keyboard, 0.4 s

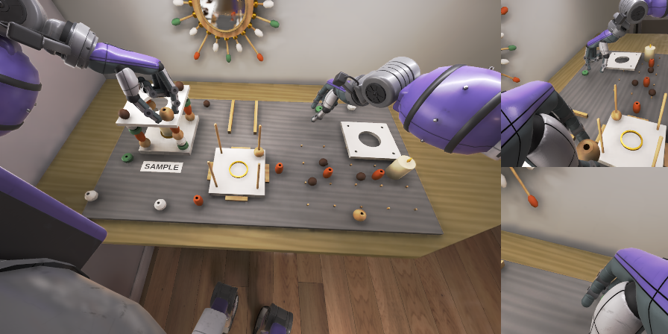R 188 415 439, -38 93 4, 15 2 99, 23, tips 15 20 124, 15 73 125, 6 43 74, -10 40 66. L -173 288 303, 25 92 -31, -77 -1 -64, 12, tips 16 -29 124, 16 -66 125, 6 -45 63, -10 -42 56. Base. Head 20 59. Camera 493, 0 86 52, 100 0 0

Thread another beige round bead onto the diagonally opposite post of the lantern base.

R> d53 f15 w51 i1 e9 j1 L> d61 f21 s45 e8 x12
